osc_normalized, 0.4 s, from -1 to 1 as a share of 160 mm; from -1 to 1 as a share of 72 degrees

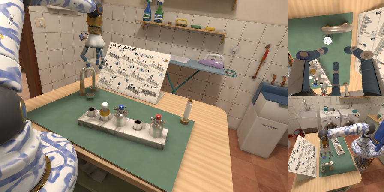R 580 202 196, 4 2 -100, 81 -58 2, 50, tips 0 -33 146, 29 17 147, -28 16 146. Base. Camera -48 -334 440, 84 33 -44, 42 -90 13

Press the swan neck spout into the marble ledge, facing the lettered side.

[0.278, 0.315, -0.029, 0.022, -0.002, -0.278, 0.30, 0.000, 0.000, 0.000, 0.000, 0.000, 0.000, 0.000, 0.000, 0.000, 0.000, 0.000, 0.000]
